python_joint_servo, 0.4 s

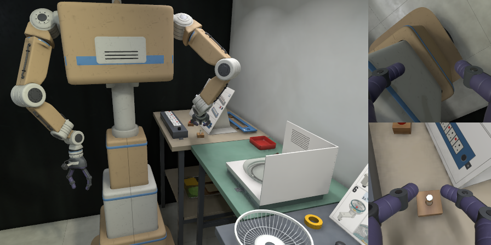R joints -52 35 -27 102 46 -9 132, 140 -433 939, 71 -26 -65, -35 -94 0, 25, tips 0 -21 146, 0 20 146. L joints -30 18 -41 73 -1 -46 -77, -57 224 757, -17 -2 -98, 53 84 -11, 58, tips 0 38 146, 0 -37 147. Torso joints 754. Base. Camera -1195 49 1454, 91 -26 -34, -27 -96 1
right.servo_j([-0.913, 0.618, -0.476, 1.775, 0.806, -0.162, 2.303])
right.gripper.move(0.025)
right.move_thumb(0.000, -0.021, 0.146)
right.move_index(0.000, 0.020, 0.146)
left.servo_j([-0.517, 0.323, -0.724, 1.279, -0.026, -0.798, -1.343])
left.gripper.move(0.058)
left.move_thumb(0.000, 0.038, 0.146)
left.move_index(0.000, -0.037, 0.147)
torso.move(0.754)
base.move(0.000, 0.000, 0.000)

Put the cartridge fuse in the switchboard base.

right.servo_j([-0.841, 0.591, -0.510, 1.651, 0.789, -0.126, 2.338])
right.move_index(0.000, 0.021, 0.146)
left.servo_j([-0.520, 0.325, -0.724, 1.286, -0.025, -0.802, -1.343])
left.gripper.move(0.059)
left.move_index(0.000, -0.038, 0.147)
torso.move(0.753)
